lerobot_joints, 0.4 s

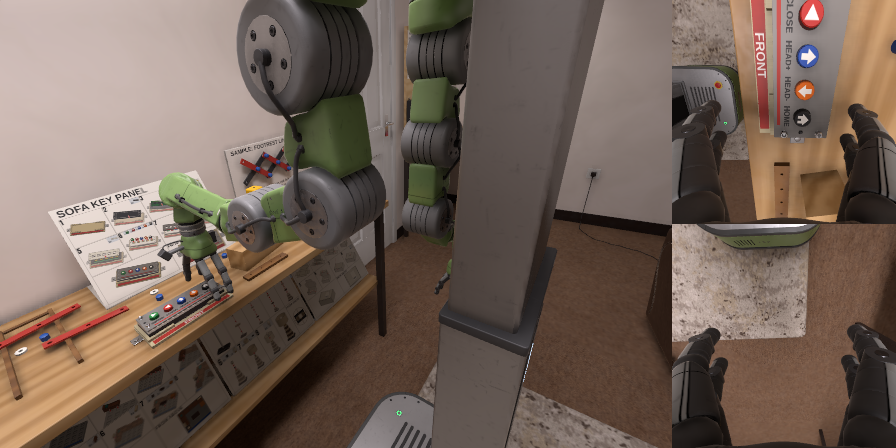R joints 94 -11 -3 80 158 77 65, 66 -422 610, 0 0 -100, 100 -1 0, 126, tips 18 -74 147, 18 74 147, -18 74 147, -18 -74 147. L joints -1 -7 65 38 138 119 -40, 529 202 879, 0 4 -100, 100 0 0, 126, tips 19 74 147, 18 -73 147, -18 -73 147, -18 74 147. Torso joints 761. Base. Camera -181 475 1330, 60 -68 -43, -78 -62 -9
{"right_j1.pos": 93.8, "right_j2.pos": -11.4, "right_j3.pos": -2.6, "right_j4.pos": 79.5, "right_j5.pos": 158.2, "right_j6.pos": 77.0, "right_j7.pos": 65.0, "right_grip.pos": 100, "right_thumb_x.pos": 18.4, "right_thumb_y.pos": -73.9, "right_thumb_z.pos": 146.7, "right_index_x.pos": 18.4, "right_index_y.pos": 73.7, "right_index_z.pos": 146.7, "right_middle_x.pos": -18.4, "right_middle_y.pos": 73.7, "right_middle_z.pos": 146.7, "right_ring_x.pos": -18.4, "right_ring_y.pos": -73.7, "right_ring_z.pos": 146.7, "left_j1.pos": -0.5, "left_j2.pos": -7.4, "left_j3.pos": 65.4, "left_j4.pos": 38.5, "left_j5.pos": 137.8, "left_j6.pos": 118.7, "left_j7.pos": -40.1, "left_grip.pos": 100, "left_thumb_x.pos": 18.6, "left_thumb_y.pos": 74.4, "left_thumb_z.pos": 146.9, "left_index_x.pos": 18.4, "left_index_y.pos": -73.5, "left_index_z.pos": 147.1, "left_middle_x.pos": -18.4, "left_middle_y.pos": -73.5, "left_middle_z.pos": 146.8, "left_ring_x.pos": -18.4, "left_ring_y.pos": 73.5, "left_ring_z.pos": 146.6, "t1.pos": 760.9, "forward.pos": 0.0, "left.pos": 0.0, "turn_left.pos": 0.0}

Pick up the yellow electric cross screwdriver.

{"right_j1.pos": 93.7, "right_j2.pos": -11.4, "right_j3.pos": -2.6, "right_j4.pos": 79.5, "right_j5.pos": 158.2, "right_j6.pos": 77.0, "right_j7.pos": 65.0, "right_grip.pos": 100, "right_thumb_x.pos": 18.4, "right_thumb_y.pos": -73.8, "right_thumb_z.pos": 146.7, "right_index_x.pos": 18.4, "right_index_y.pos": 73.6, "right_index_z.pos": 146.7, "right_middle_x.pos": -18.4, "right_middle_y.pos": 73.6, "right_middle_z.pos": 146.7, "right_ring_x.pos": -18.4, "right_ring_y.pos": -73.6, "right_ring_z.pos": 146.7, "left_j1.pos": -3.8, "left_j2.pos": -1.4, "left_j3.pos": 67.5, "left_j4.pos": 35.0, "left_j5.pos": 134.1, "left_j6.pos": 126.3, "left_j7.pos": -38.6, "left_grip.pos": 83, "left_thumb_x.pos": 18.6, "left_thumb_y.pos": 58.8, "left_thumb_z.pos": 146.4, "left_index_x.pos": 18.4, "left_index_y.pos": -58.6, "left_index_z.pos": 146.4, "left_middle_x.pos": -18.4, "left_middle_y.pos": -58.7, "left_middle_z.pos": 146.2, "left_ring_x.pos": -18.4, "left_ring_y.pos": 57.4, "left_ring_z.pos": 146.0, "t1.pos": 760.9, "forward.pos": 0.0, "left.pos": 0.1, "turn_left.pos": 0.0}
